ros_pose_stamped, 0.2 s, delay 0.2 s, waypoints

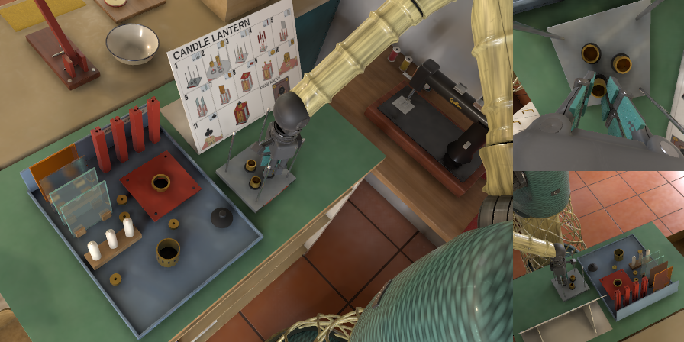R 561 -234 61, 0 1 -100, 78 -62 -1, 22. Base. Camera 356 394 1056, 19 -50 -85, -79 -59 17
pose: {position: {x: 0.5614, y: -0.2342, z: 0.0614}, orientation: {x: -0.901, y: -0.434, z: -0.001, w: 0.006}}
gripper: {position: 0.0225}
base: {forward: 0.0000, left: 0.0000, turn_left: 0.000}

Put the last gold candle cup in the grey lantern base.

pose: {position: {x: 0.5613, y: -0.2346, z: 0.0511}, orientation: {x: -0.901, y: -0.434, z: -0.003, w: 0.001}}
gripper: {position: 0.0167}
